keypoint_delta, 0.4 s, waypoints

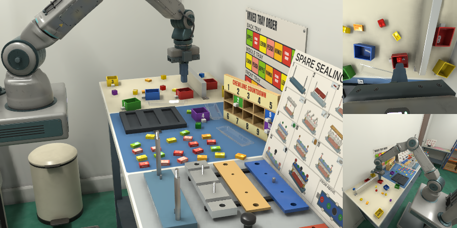R 34 485 1639, 1 100 1, 93 -1 35, 0. Base. Camera 558, -1 36 93, 100 3 0

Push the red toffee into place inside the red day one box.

R498531504500500500499500501 B500500500
